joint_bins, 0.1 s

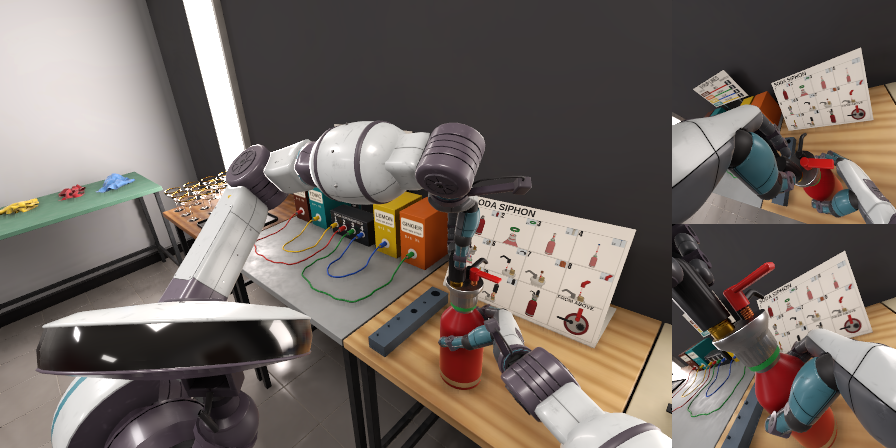R joints 114 58 -77 127 55 -35 105, 687 -3 989, 0 86 -50, 100 1 1, 85, tips 22 5 153, 30 109 154, 6 111 155. L joints 159 25 -88 104 88 -110 105, 672 -3 1191, 0 0 -100, -85 -53 0, 25, tips 21 -33 152, 30 -77 154, 6 -79 154. Torso joints 283. Base. Camera 117 -340 1577, 55 72 -43, 76 -65 -11

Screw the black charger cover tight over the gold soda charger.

128 128 128 128 128 127 128 151 128 128 128 128 128 128 128 128 128 125 135 133 134 123 139 109 17 128 128 128 128 128 128 128 128 128 128 128 128 128
